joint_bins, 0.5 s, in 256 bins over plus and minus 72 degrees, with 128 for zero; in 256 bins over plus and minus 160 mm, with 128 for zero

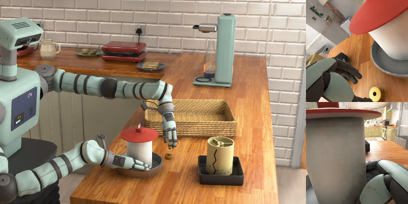R joints 50 47 -41 106 46 -53 109, 593 -83 14, 23 74 -64, 97 -24 7, 81, tips 17 -20 98, 18 98 99, 7 98 100. L joints 89 25 -45 42 103 -80 -3, 685 46 65, 0 0 -100, -60 80 0, 40, tips 13 -13 105, 20 -66 106, 5 -65 106. Torso joints 224. Base. Camera 998 -1397 743, -24 91 -33, 97 25 1

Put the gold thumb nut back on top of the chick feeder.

128 128 128 128 128 128 128 255 125 128 127 128 128 128 124 130 127 127 127 128 127 128 128 127 127 128 128 128 128 128 128 128 128 128 128 128 128 128
